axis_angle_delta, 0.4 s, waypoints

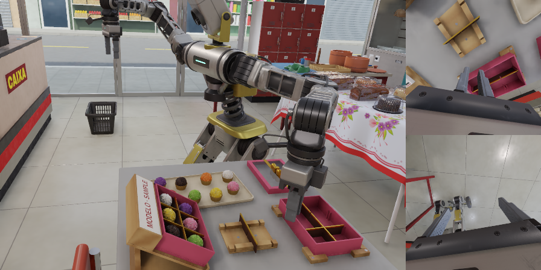R 352 -354 241, 0 0 -100, 0 -100 0, 110. L 290 695 73, 1 0 -100, -90 -44 -1, 20. Camera 748 1056 455, -49 -78 -38, -86 51 6

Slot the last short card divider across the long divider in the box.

right position: 0.0 0.0 0.0
left position: 6.9 -2.8 -0.2; rotation: 0.00 0.00 -1.00 41.2
